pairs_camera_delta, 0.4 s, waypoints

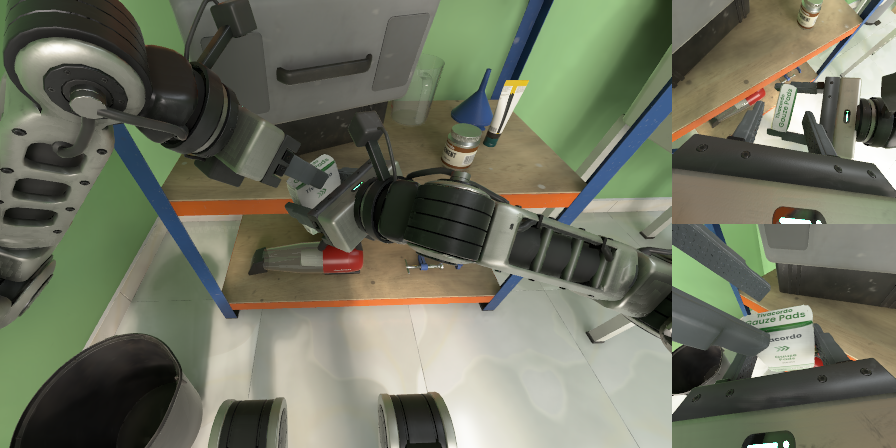R -30 -45 401, -60 -21 77, 68 -64 36, 71. L -45 -70 344, 50 14 86, 70 51 -49, 54. Camera 372, 0 -68 -73

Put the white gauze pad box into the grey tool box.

R: position x=+0 y=+0 z=+0 rotation rx=+0.0 ry=+0.3 rz=+0.2 grip=-4 | L: position x=+16 y=+4 z=+29 rotation rx=+0.3 ry=+0.9 rz=+2.0
